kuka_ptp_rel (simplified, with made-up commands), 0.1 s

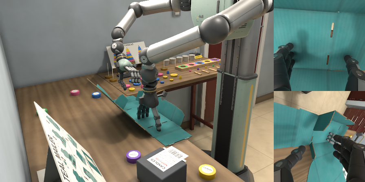R joints 80 56 -106 97 -38 21 19, 517 -170 118, 3 66 -75, -42 69 59, 69, tips 0 -44 145, 23 42 147, 0 43 146, -23 42 147. L joints 77 17 -106 75 -67 -7 58, 546 92 18, 0 0 -100, 0 100 0, 125, tips 0 72 145, 23 -70 147, 0 -70 147, -23 -71 147. Torso joints 832. Base. Camera 1043 947 566, -42 -83 -37, -88 47 -5

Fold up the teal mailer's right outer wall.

R: PTP_REL {A1 1.19, A2 -0.16, A3 -0.98, A4 2.02, A5 -1.05, A6 -3.79, A7 -3.77}
R: GRIP(73.8)
R: SET_thumb({thumb_x 0.0, thumb_y -1.2, thumb_z 0.0})
L: GRIP(109.8)
L: SET_ring({ring_x 0.0, ring_y 0.9, ring_z -0.3})
